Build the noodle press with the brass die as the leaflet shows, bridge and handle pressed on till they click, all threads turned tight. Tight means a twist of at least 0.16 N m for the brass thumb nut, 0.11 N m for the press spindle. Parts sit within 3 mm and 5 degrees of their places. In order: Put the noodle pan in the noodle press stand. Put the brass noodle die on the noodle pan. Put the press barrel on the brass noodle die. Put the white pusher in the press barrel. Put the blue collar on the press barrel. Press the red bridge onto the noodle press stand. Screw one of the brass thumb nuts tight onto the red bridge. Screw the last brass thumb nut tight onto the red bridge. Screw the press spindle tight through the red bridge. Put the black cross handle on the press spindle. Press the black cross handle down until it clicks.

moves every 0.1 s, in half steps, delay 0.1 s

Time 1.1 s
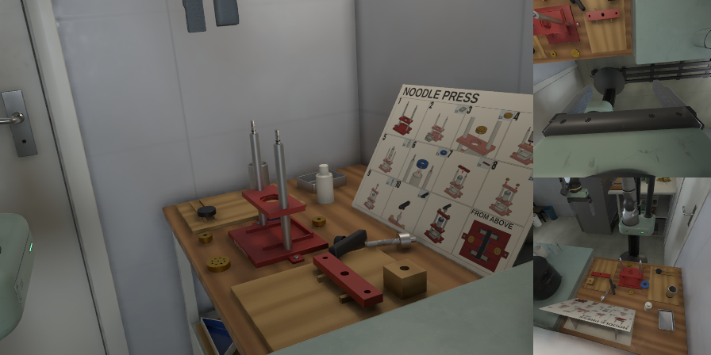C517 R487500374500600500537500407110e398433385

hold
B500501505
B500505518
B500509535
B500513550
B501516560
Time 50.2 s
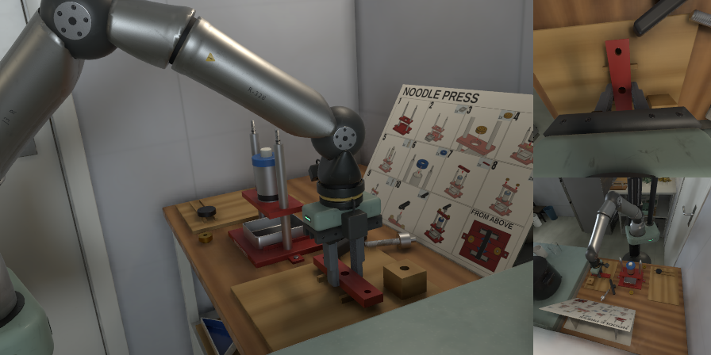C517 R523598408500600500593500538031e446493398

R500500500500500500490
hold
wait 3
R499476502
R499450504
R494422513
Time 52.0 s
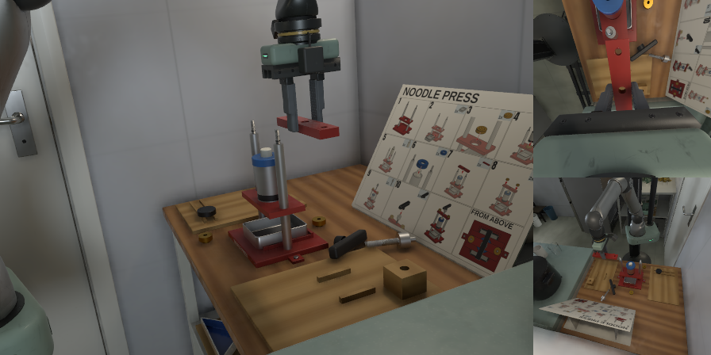C517 R512538429500600500593500538032e425476405

R451500604
R451512604
R452516596
R463512572
R476508547
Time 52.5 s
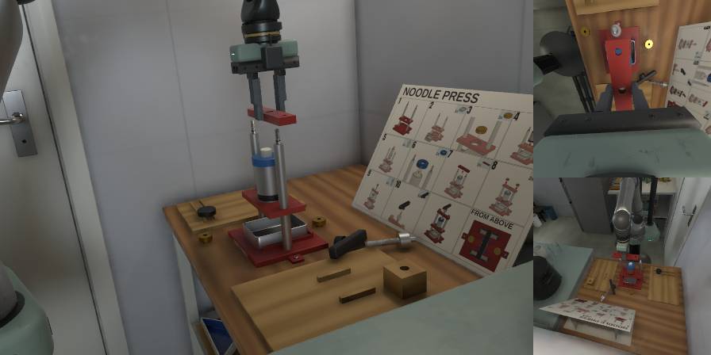C517 R499539456500600500593500538032e419473414

R489504522
R496500507
hold
hold
hold
R501506498
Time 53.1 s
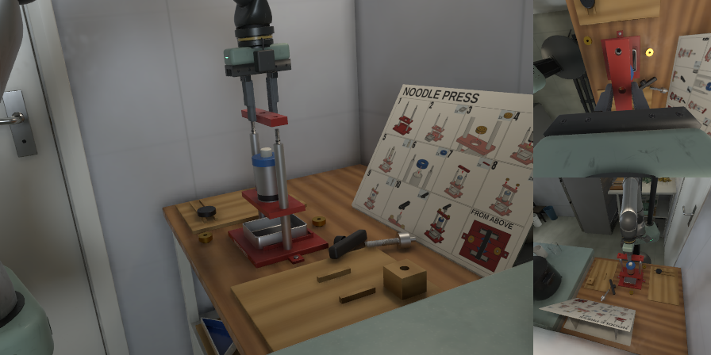C517 R496540460500600500593500538032e418472416

R501512498
R500512500
R500510500
hold
hold
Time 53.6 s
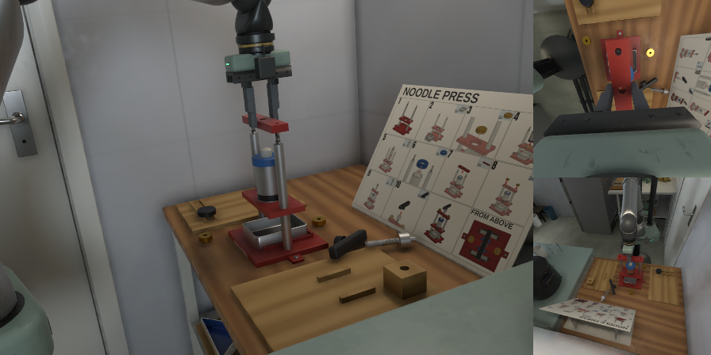C517 R496543460500600500593500538032e418473416

hold
R500514500
R500530500
R500530500
R500522500
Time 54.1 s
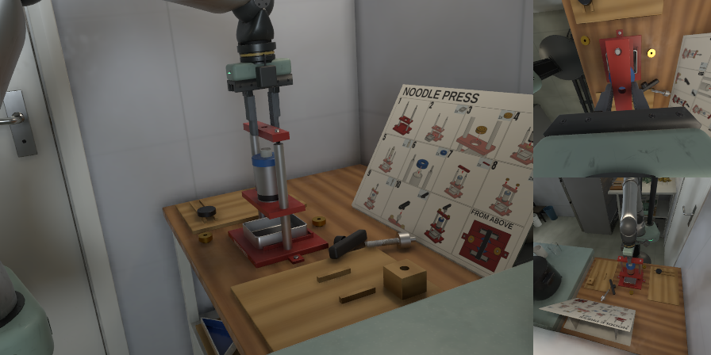C517 R497548460500600500593500538032e419473416

R500518500
R500524500
R500526500
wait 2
R500516500
R500508500
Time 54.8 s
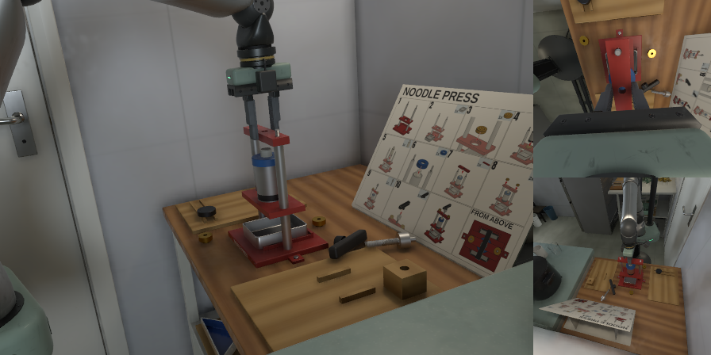C517 R496549460500600500593500538032e419473416

R500500500
R500494500
R500492500
hold
hold
R500494500
R500498500
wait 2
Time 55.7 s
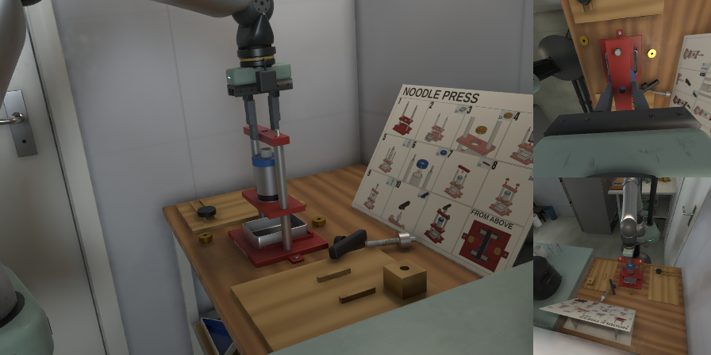C517 R496549460500600500593500538032e419473416

R500500500500500500524
hold
hold
hold
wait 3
R496476499500496500500
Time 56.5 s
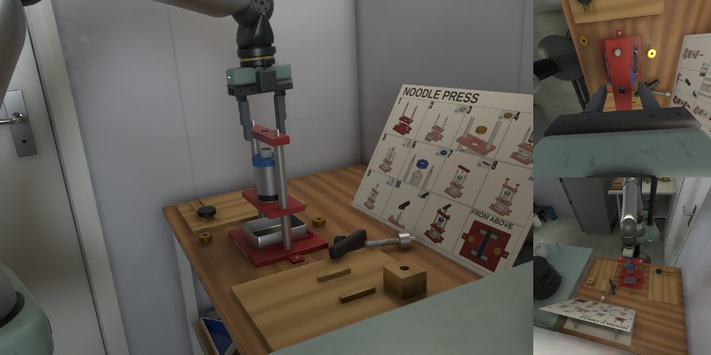C517 R496549460500600500593500538056e419473416

R483454501500488500500
R445464501500466500500
R408490503500444500500
R391518506500432500500
R394546509499428502500
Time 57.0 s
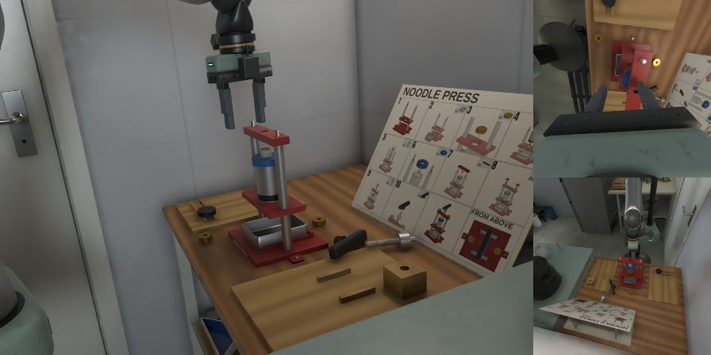C517 R485542460500600500580499560056e409468413

R422578514499440502500
R450604517500454500500
R467618518500462500500
R471620518500466500500
R475616517500468500500
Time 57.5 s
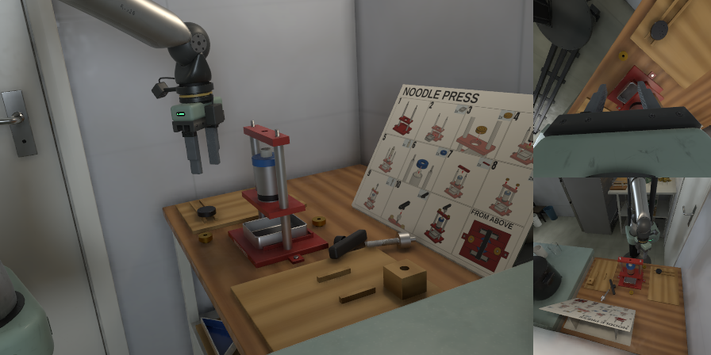C517 R465566464500600500538500592056e403466413

R478608516500470500500e558524517
R483584513500476500500
R489556509502486501500
R492526504503494499500
R498506499500498500500
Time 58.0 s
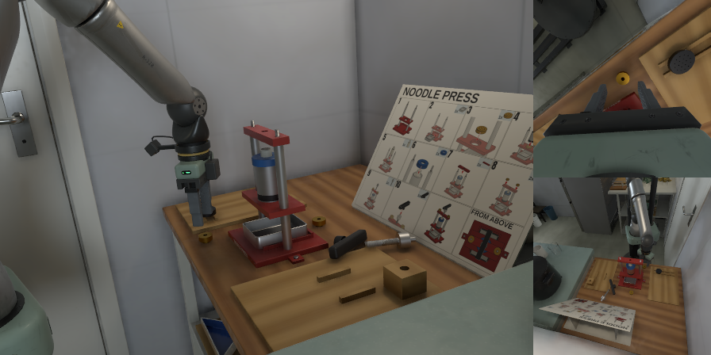C517 R460591468500600500515500599056e416472417

hold
R502500501500500500500
R500500500
hold
hold
R500522500
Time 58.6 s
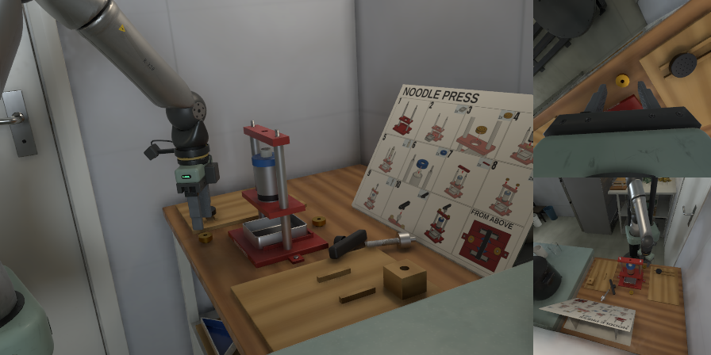C517 R460592468500600500514500599056e417472418

R502544501
R504546501
R499536502
R500522500
hold
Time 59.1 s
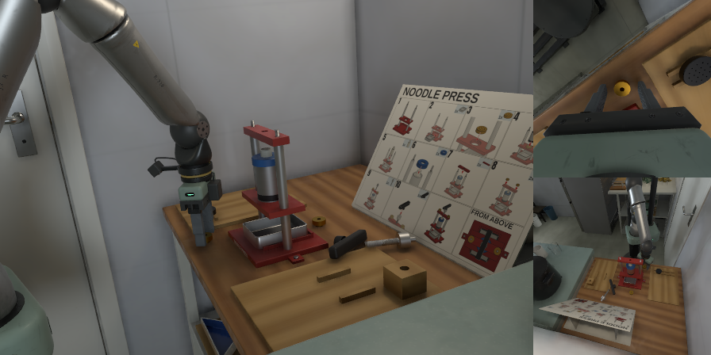C517 R460602468500600500514500599056e422476421

hold
R499500502500500500460
R500500500500500500460
R500500500500500500460
hold
